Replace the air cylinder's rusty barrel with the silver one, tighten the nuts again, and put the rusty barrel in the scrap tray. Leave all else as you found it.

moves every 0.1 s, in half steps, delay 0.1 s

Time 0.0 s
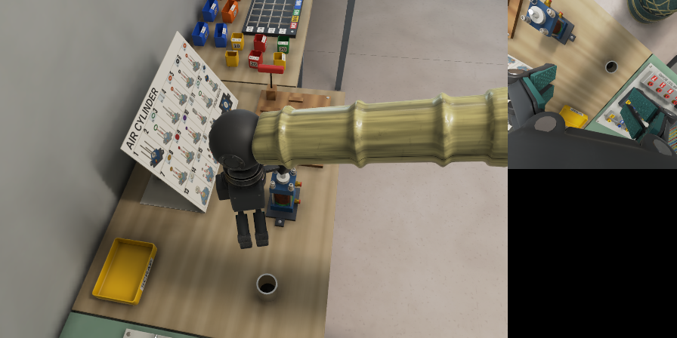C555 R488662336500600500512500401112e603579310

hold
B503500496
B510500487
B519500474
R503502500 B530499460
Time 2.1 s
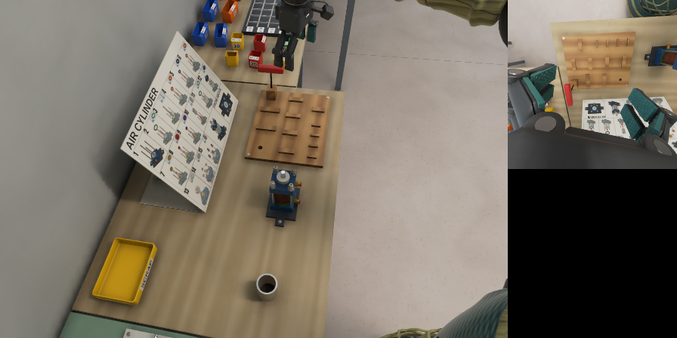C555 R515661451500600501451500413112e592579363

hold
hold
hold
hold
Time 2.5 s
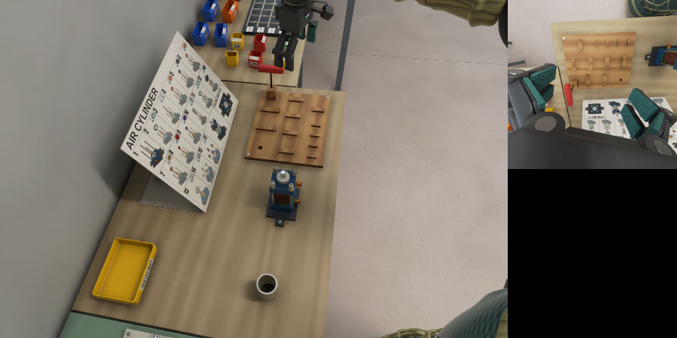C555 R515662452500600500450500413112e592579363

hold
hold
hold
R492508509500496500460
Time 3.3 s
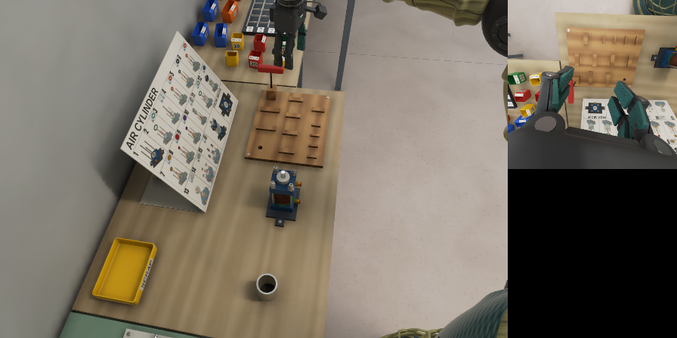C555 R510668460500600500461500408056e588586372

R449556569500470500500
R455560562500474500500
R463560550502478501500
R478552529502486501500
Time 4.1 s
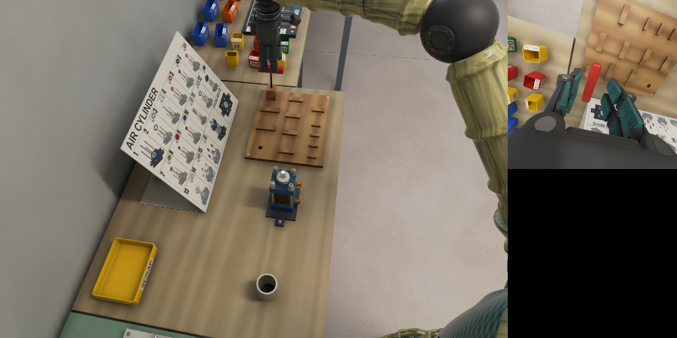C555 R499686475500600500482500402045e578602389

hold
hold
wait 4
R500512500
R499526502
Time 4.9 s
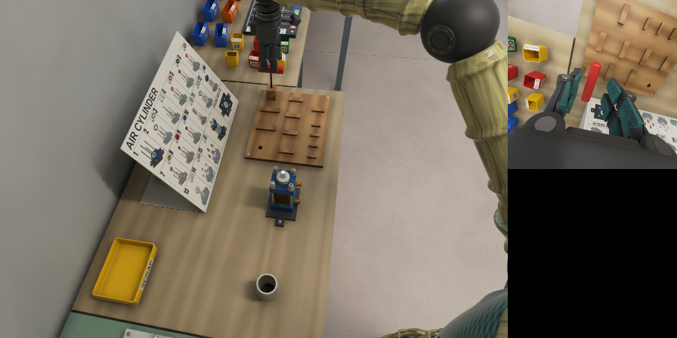C555 R499686475500600500482500402045e578602389

R500534503
R500536503
R500532503
R499528502
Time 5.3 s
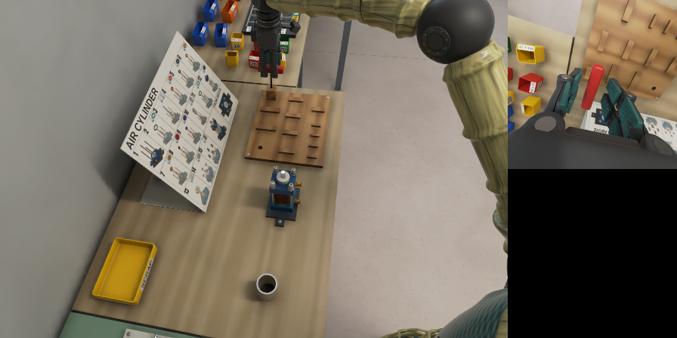C555 R499694476501600500482500402045e577604391

R500516500
hold
hold
hold
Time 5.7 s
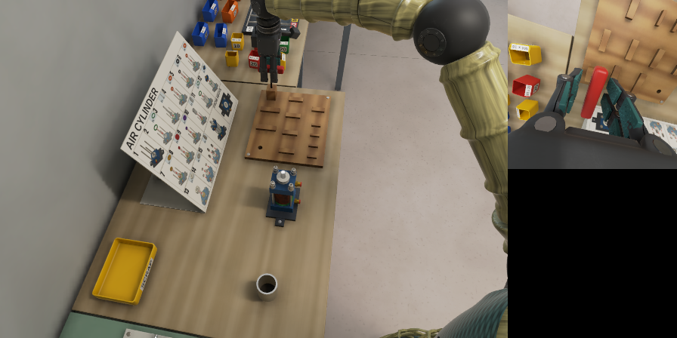C555 R499697476500600500482500402045e577605392

R500500500499500502460
R500500500499500502460
R500498500500500500460
R498498499500500500476
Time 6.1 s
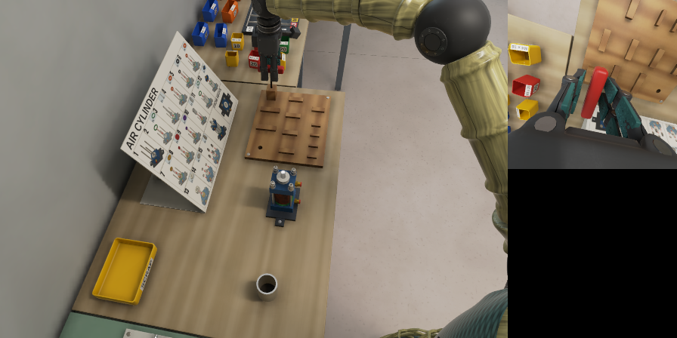C555 R499697476500600499482499402016e577605392

hold
hold
hold
hold
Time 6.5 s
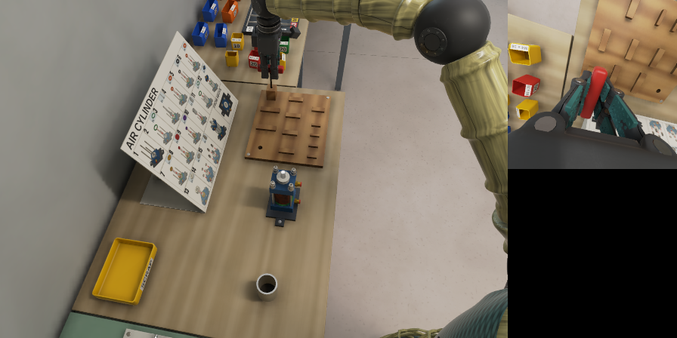C555 R499697476500600499482499402016e577605392

hold
hold
R500498497
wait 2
Re508500506
Re527502523
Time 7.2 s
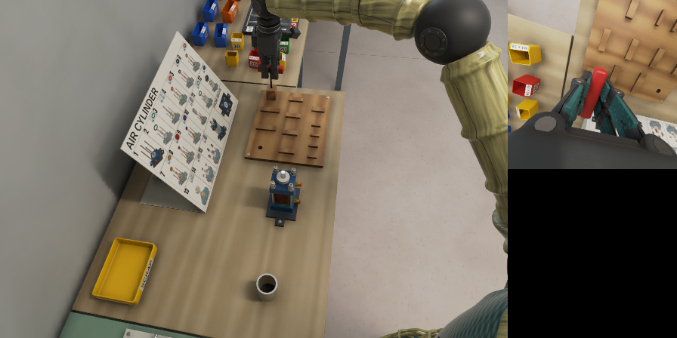C555 R499697476500600500482500402016e577605392

R501498498e544508541
Re550512546
Re550516546
Re546520545
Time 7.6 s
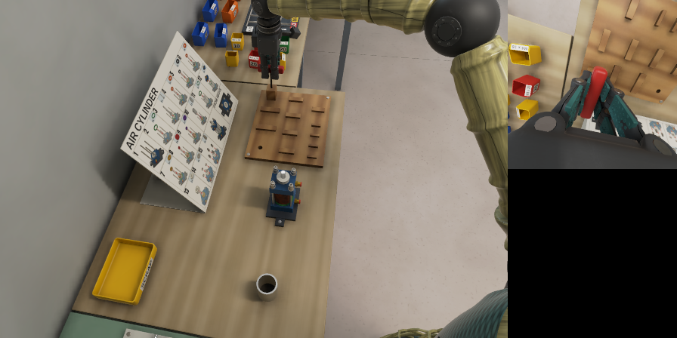C555 R499697476500600500482500402016e587607401

Re543522545
R498500499500500500500e543526545
Re542530546
Re539532544
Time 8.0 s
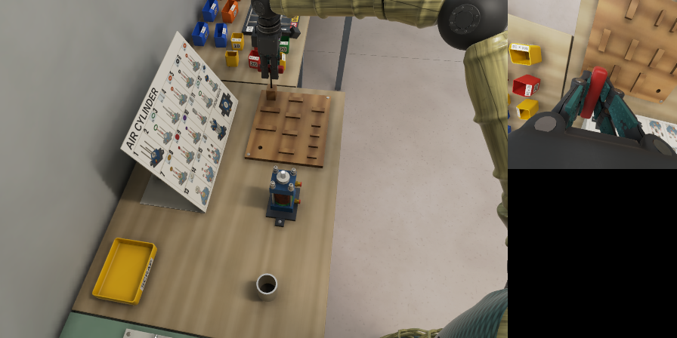C555 R498697476500600500482500402016e596612411

R501498498e537534542
Re536538541
Re532542540
Re530542539
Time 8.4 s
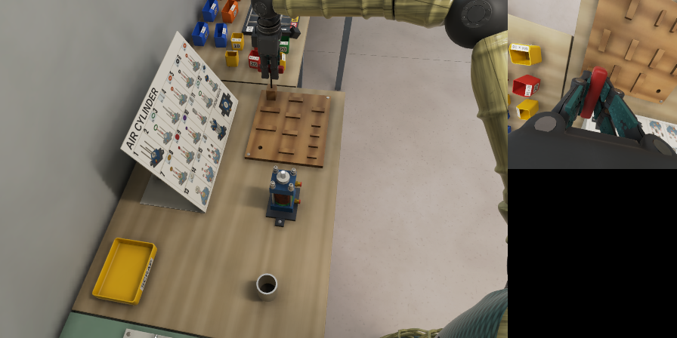C555 R499697476500600500482500402016e603620419

R500496500e525540535
R500484500e516522519
R500468497e504502501
R500444497e499486489
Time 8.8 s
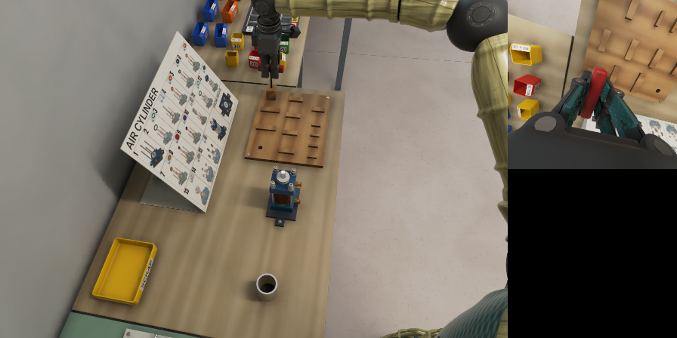C555 R499695476500600499482499402016e607625424

R500422497e496478483
R498404499e493474481
R500394497e488472477
R501390490500504500500e487468473
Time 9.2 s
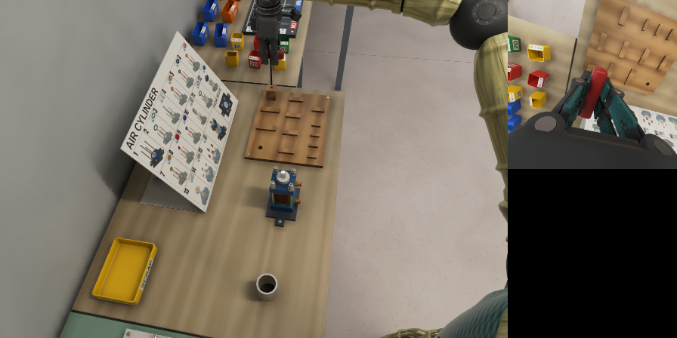C555 R499677476500600500482500402016e605620420

R501392477500514500500e491464471
R504412449501540498500e509452465
R509442418501564498500
R513470398500578500500
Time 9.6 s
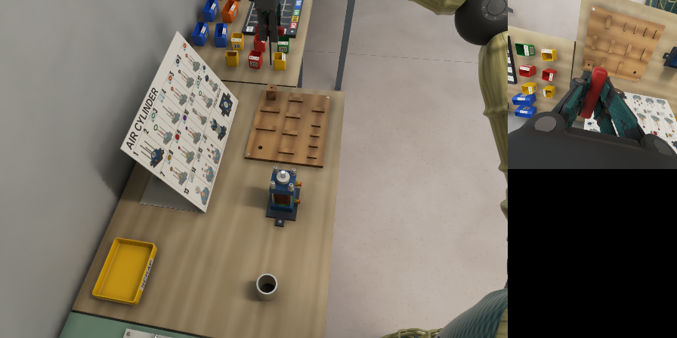C555 R499657469500600500462500407016e608610412

R514488391498584499500
R514498391498588499500e539440449
R513500390498590499500e534440442
R515498387497590500500e527436431
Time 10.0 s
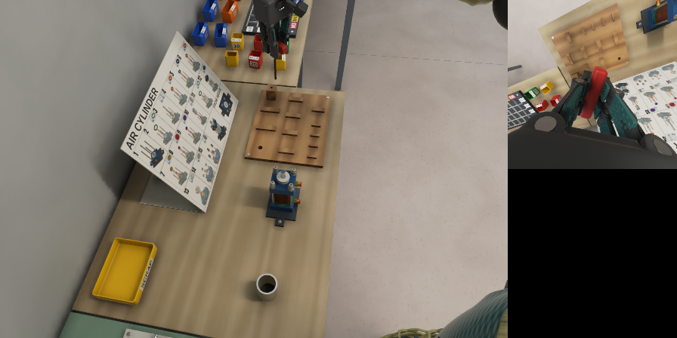C555 R503655446500600501415500448016e616596401

R515498384500592500500e522434419
R515498384500592500500
R514498385498590499500
R515498387498590499500e504438393
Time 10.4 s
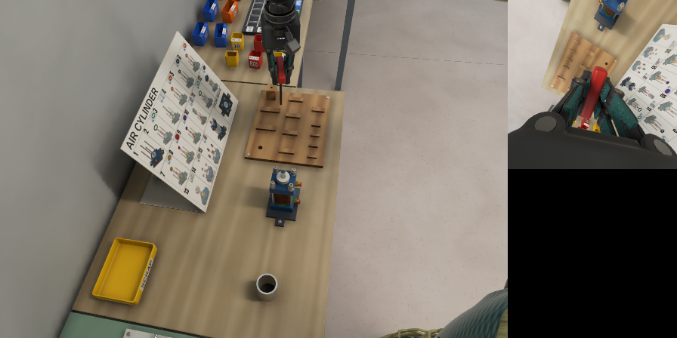C555 R506655421500600501401500513016e620581381

R514498388498590499500e502444386
R512498403500578500500e499454394
R509498421500562500500
R509500431497556500500e507478443
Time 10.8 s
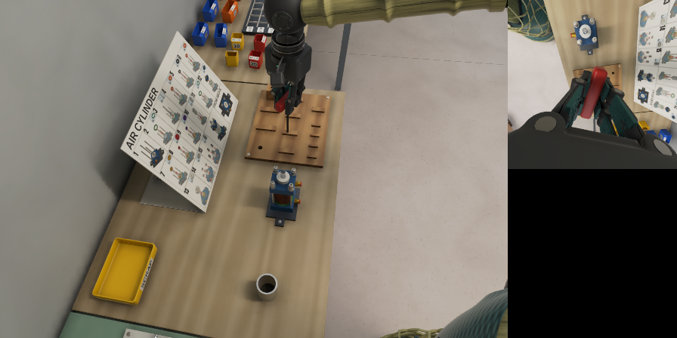C555 R509655399500600501426499568016e620571358

R509506431497556500500e531500510
R510516430500558500500e542514552
R509528447500546500500e529514549
R503536469497526500500e506508526
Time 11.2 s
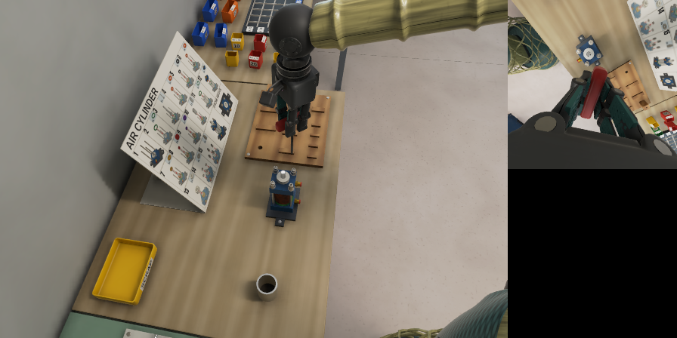C555 R511658385500600501460499592016e626572362

R499530486e497504510
R500516497e496502505
Re499502502
R500498500
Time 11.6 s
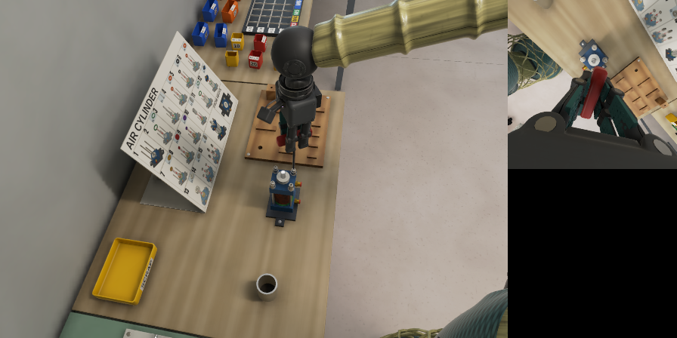C555 R511663382500600500466500594016e625572364

hold
hold
hold
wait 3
R500506503
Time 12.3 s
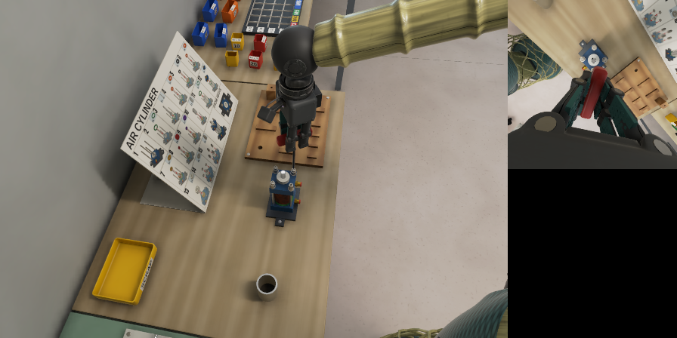C555 R511663382500600500466500594016e626572364

R502512504
R500510503
R500506500
hold
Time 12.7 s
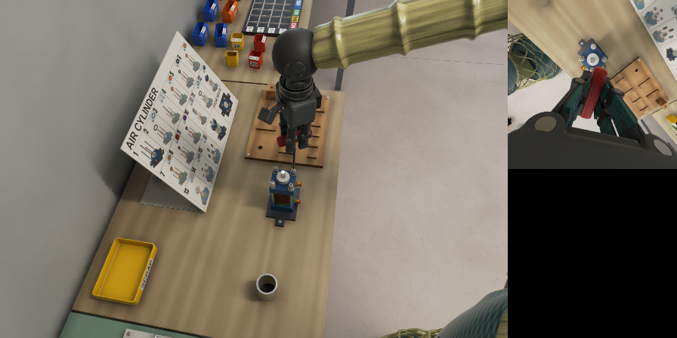C555 R511665383500600500466500594016e625572364

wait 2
R500500500
R500504500
R500506500
R500506500
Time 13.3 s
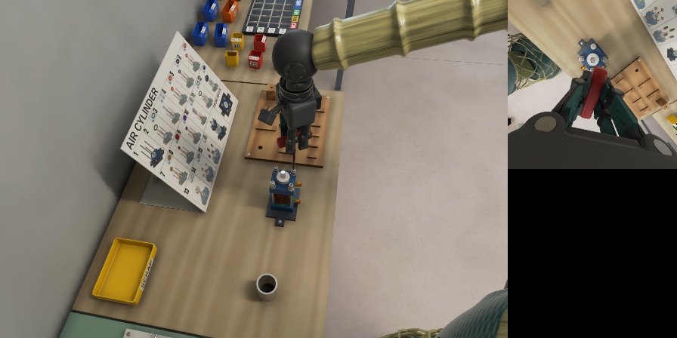C555 R511666383500600500466500594016e625573364

R500506497
R500508497
hold
R500502500500502500500
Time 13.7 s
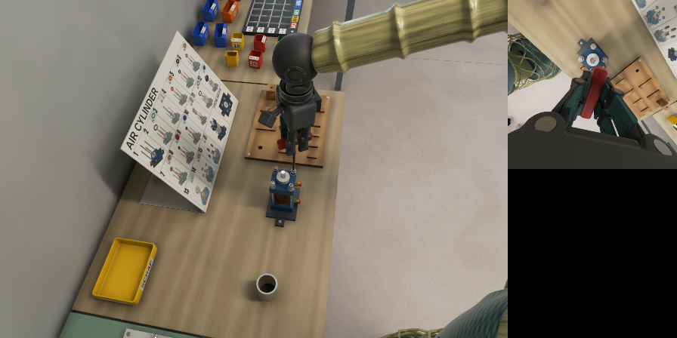C555 R511667383500600500466500594016e624572364

Re500502506
hold
hold
R500502497500486500500
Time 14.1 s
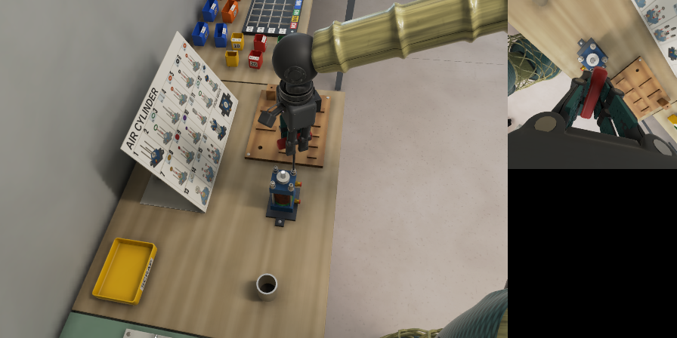C555 R512667383500600500467500594016e625573364

R500500497500472500500
R501500498500462500500e510516540
R500500500497454500500
R500500500497444500500
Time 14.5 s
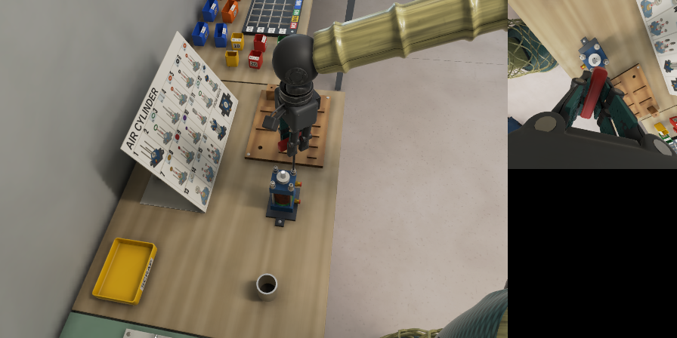C555 R512667383500600501445499583016e626575371

R498500499498438499500e510528556
R500500497500434500500
R501500498499438502500e512530557
R500500500497462500500
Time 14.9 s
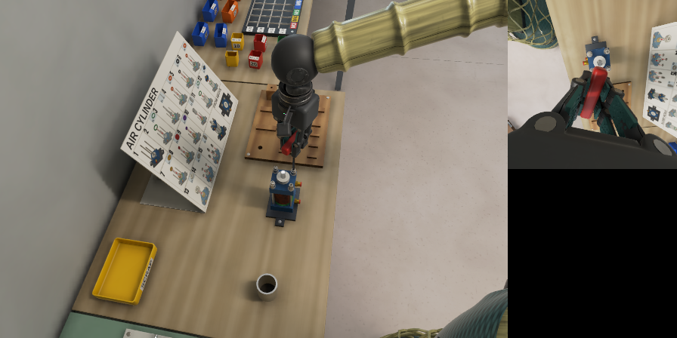C555 R511667383500600501413499550016e628581382

R500500500497486500500
hold
hold
hold
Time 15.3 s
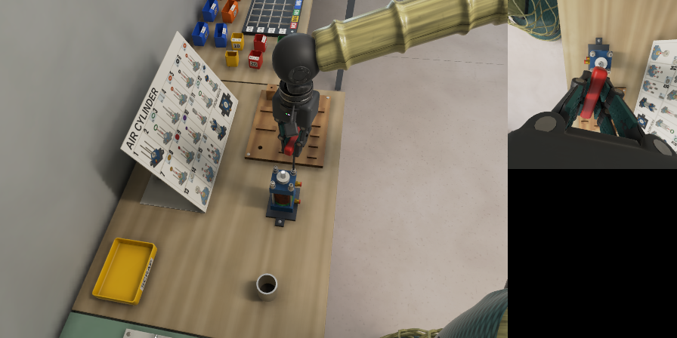C555 R512667383500600501410500544016e629582384

hold
hold
R500502497
hold
hold
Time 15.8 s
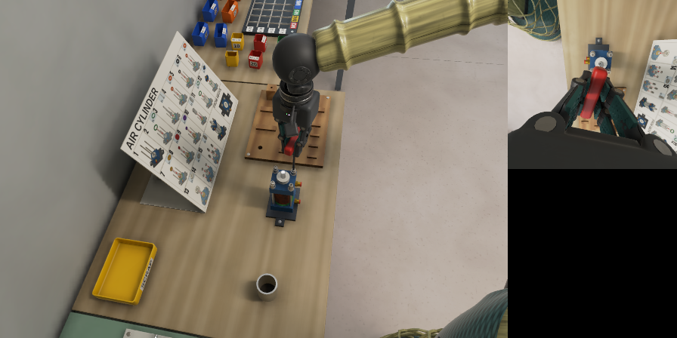C555 R512667383500600501410500545016e629582383

hold
R498502499498470499500
R498502499498436499500e504534554
R500502500497408500500
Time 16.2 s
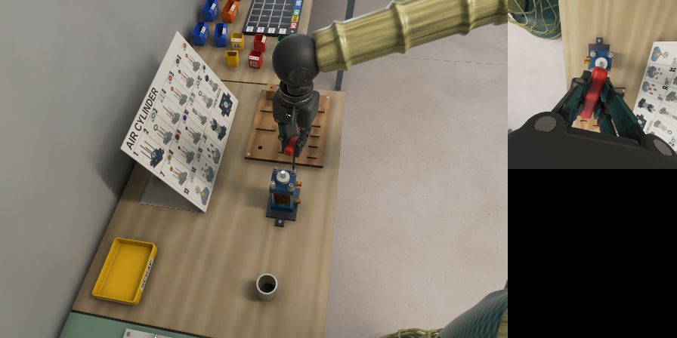C555 R511667383501600501405500531016e629584388

R502502501496392502500e508560583
R500502500496384502500
R498502499497382500500e499562572
R498502499499382502500
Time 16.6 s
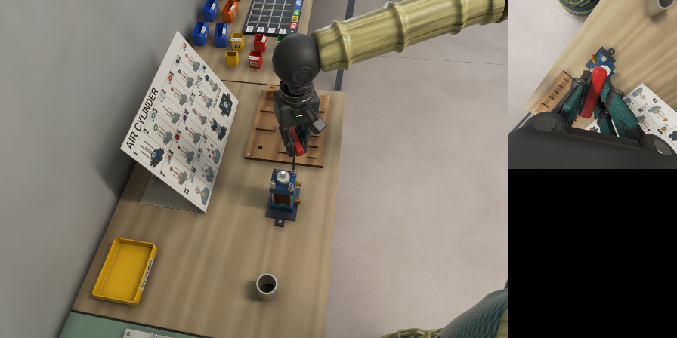C555 R511667383500600501412500453016e629596403

R501502498499382502500e495560561
R501502498499384502500
R500502500497388500500e490554549
R498502499498388499500
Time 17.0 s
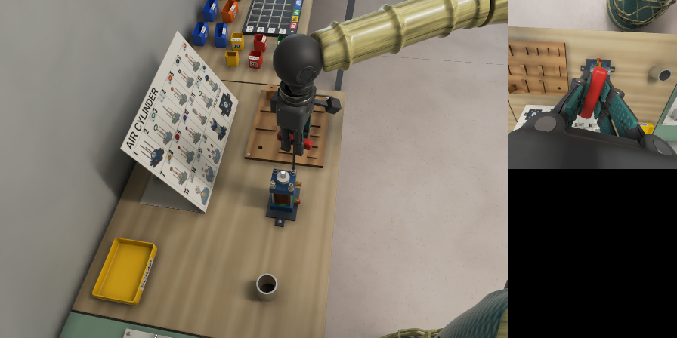C555 R512667383499600501478501403016e628607414

R498502499498388499500e487550539
R501502498497388500500
R501502498497388500500e490546533
R501502498499388502500
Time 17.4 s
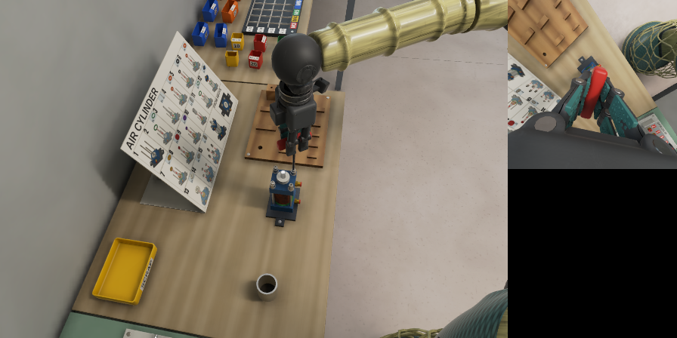C555 R511667383500600500557500418016e625617422

R498502499498388499500e487542528
R498502499498388499500
R500502500498388499500e486540525
R501504498499390502500
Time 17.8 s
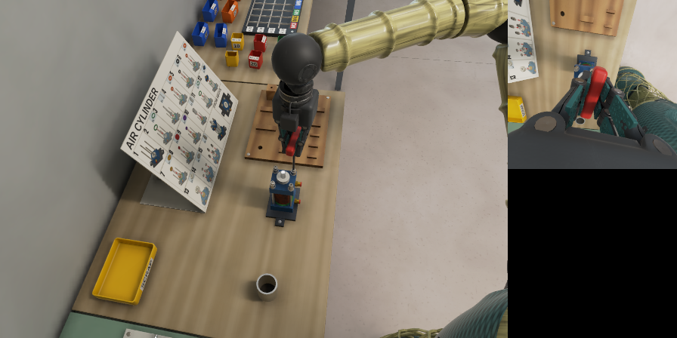C555 R511667383500600500599500487016e622625427

R501504498499392502500
R500504500498394499500e486534517
R498504499498394499500
R500504500498394499500e486534517
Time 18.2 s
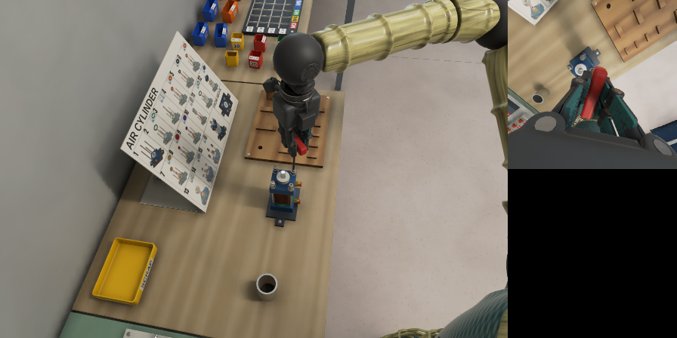C555 R511667383500600500578500562016e620631430

R501504498500394500500
R500504500500396500500e487532515
R500504500498404499500
R500504500498416499500
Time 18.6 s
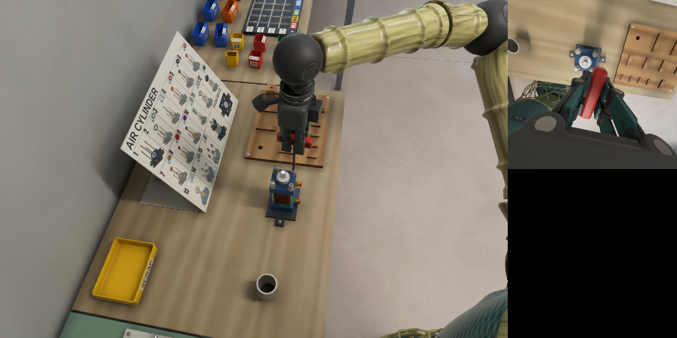C555 R511666383500600500513500599016e617638433

R500504497500448500500
R500504497501480498500
hold
R500504500498500499500
